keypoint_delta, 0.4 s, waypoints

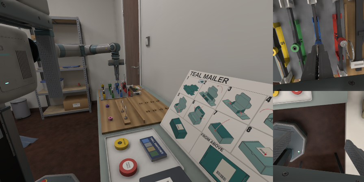R -167 75 188, 0 100 0, 6 0 -100, 128. L -172 220 1101, 1 100 0, 95 -1 30, 3. Base. Camera 352, -1 29 96, 100 3 0

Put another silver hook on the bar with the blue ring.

R500500500501500500501500500 L501500500495500487503500511 B500500500
